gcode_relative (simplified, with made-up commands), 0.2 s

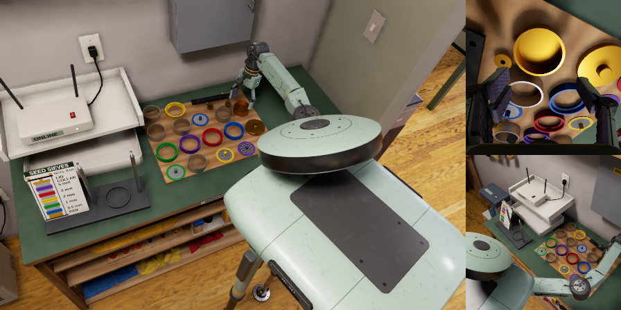R 700 -363 890, -4 21 -98, -99 -15 0, 86. Base. Camera -50 462 1975, 40 -44 -80, -64 -76 11

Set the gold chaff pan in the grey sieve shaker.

G91 G1 X1.2 Y-3.3 Z-5.0 A0.2 B0.2 C-0.3 S85.9
